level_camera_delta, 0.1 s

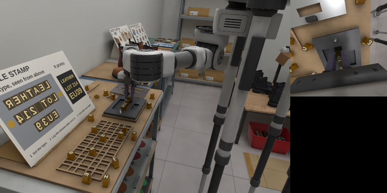R -51 438 947, 0 100 0, 97 0 -26, 17. Base. Camera 502, 3 42 91, 100 -6 0

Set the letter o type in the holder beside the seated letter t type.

R500502499500500500483 B500500500
